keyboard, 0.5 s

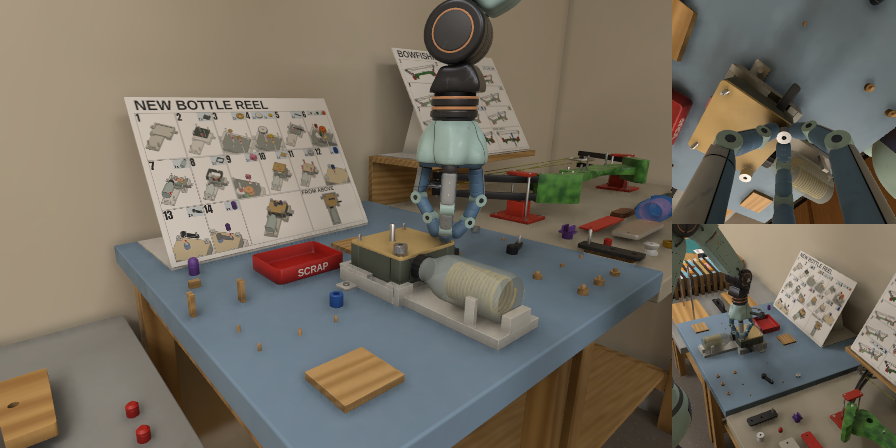R 152 164 573, -1 100 0, 71 1 -71, 13, tips 0 -15 147, 13 8 146, -12 6 146. Base. Camera 243, 0 26 97, 100 1 0

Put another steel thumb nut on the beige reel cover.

> a1 w1 e59 x13 thumb 0 1 -1 middle 0 1 0
